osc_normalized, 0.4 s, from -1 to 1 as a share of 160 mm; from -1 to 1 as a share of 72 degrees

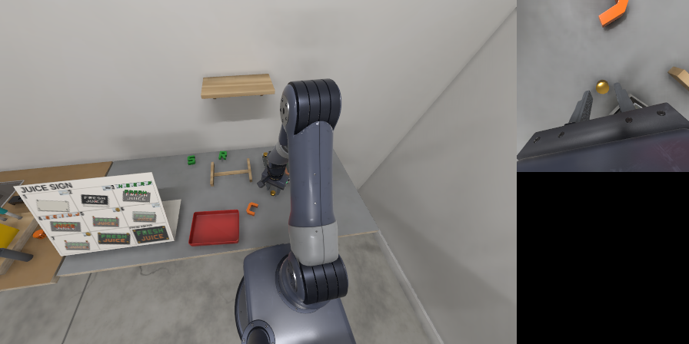R 446 9 35, 0 -1 -100, 62 78 0, 42. Base. Head -8 52. Camera 16 143 749, 61 -9 -79, -14 -99 0

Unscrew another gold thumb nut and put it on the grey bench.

[0.315, 0.001, 0.289, -0.001, -0.002, -0.029, 0.23, 0.000, 0.000, 0.000, 0.000, 0.000]
